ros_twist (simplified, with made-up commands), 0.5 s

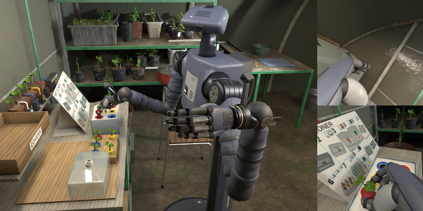R 518 -367 148, 68 -3 -73, -5 -100 0, 13, tips 15 27 124, 15 66 125, 7 45 63, -10 42 56, -22 42 51. L 360 487 529, 86 -49 -13, -50 -79 -36, 96, tips 15 12 123, 21 -106 124, 4 -106 125, -13 -107 122, -28 -104 102. Base. Camera 564 1028 828, -25 -87 -43, -96 27 0

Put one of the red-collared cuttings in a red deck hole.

right_twist: {linear: {x: 0.001, y: 0.000, z: -0.050}, angular: {x: 0.00, y: 0.01, z: 0.00}}
right_gripper: {position: 0.000}
right_thumb: {thumb_x: 0.000, thumb_y: 0.000, thumb_z: 0.000}
right_index: {index_x: 0.000, index_y: 0.000, index_z: 0.000}
right_middle: {middle_x: 0.000, middle_y: 0.000, middle_z: 0.000}
right_ring: {ring_x: 0.000, ring_y: 0.000, ring_z: 0.000}
right_little: {little_x: 0.000, little_y: 0.000, little_z: 0.000}
left_twist: {linear: {x: 0.000, y: 0.000, z: 0.000}, angular: {x: 0.00, y: 0.00, z: 0.00}}
left_gripper: {position: 0.096}
left_thumb: {thumb_x: 0.000, thumb_y: 0.000, thumb_z: 0.000}
left_index: {index_x: 0.000, index_y: 0.000, index_z: 0.000}
left_middle: {middle_x: 0.000, middle_y: 0.000, middle_z: 0.000}
left_ring: {ring_x: 0.000, ring_y: 0.000, ring_z: 0.000}
left_little: {little_x: 0.000, little_y: 0.000, little_z: 0.000}
cmd_vel: {linear: {x: 0.000, y: 0.000}, angular: {z: 0.000}}
